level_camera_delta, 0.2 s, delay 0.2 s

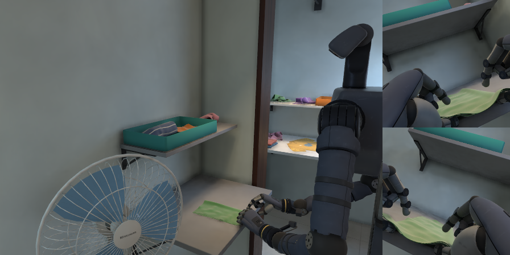R 273 634 1159, -82 57 -1, -55 -79 29, 11, tips 15 28 124, 15 65 125, 7 44 74, -10 40 66, -21 39 60. L 223 635 1082, -32 57 76, 49 78 -39, 11, tips 15 -28 125, 15 -65 126, 6 -43 74, -10 -40 66, -22 -39 60. Base. Camera 1419, 0 21 98, 100 0 0

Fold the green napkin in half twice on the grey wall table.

R503504499500499498496t500503499i500497499m500500501r500501500l500500499 L502502499499501499491t500494499i501507499m500500500r500500500l501500500 B500500500
